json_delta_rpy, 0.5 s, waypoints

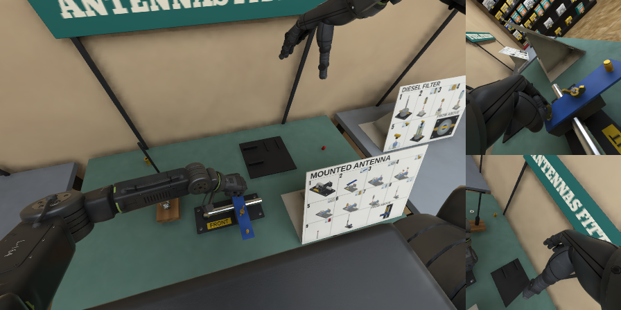R 440 -243 518, 0 1 -100, 91 42 0, 81, tips 13 -10 103, 18 89 104, 3 90 105, -11 90 102, -24 88 86. L 363 -102 104, 0 -16 -99, 0 99 -16, 0, tips 18 -37 67, 15 -39 104, 5 -37 63, -8 -34 55, -19 -33 50. Base. Head -14 55. Camera 124 -20 709, 56 -14 -82, -24 -97 0

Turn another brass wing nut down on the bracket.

{"right": {"position": {"x": -0.5, "y": 0.5, "z": 0.3}, "rotation": {"roll": -0.1, "pitch": 0.0, "yaw": 0.0}, "thumb": {"thumb_x": 0.0, "thumb_y": 0.1, "thumb_z": 0.0}}, "left": {"position": {"x": 19.7, "y": 20.6, "z": 0.1}, "rotation": {"roll": 0.0, "pitch": 0.1, "yaw": 0.0}, "thumb": {"thumb_x": -0.5, "thumb_y": 0.3, "thumb_z": -0.4}, "index": {"index_x": -1.2, "index_y": -2.7, "index_z": 0.5}, "middle": {"middle_x": 0.0, "middle_y": 0.0, "middle_z": -0.1}, "ring": {"ring_x": 0.0, "ring_y": 0.0, "ring_z": -0.1}, "little": {"little_x": 0.9, "little_y": 0.8, "little_z": 0.2}}}
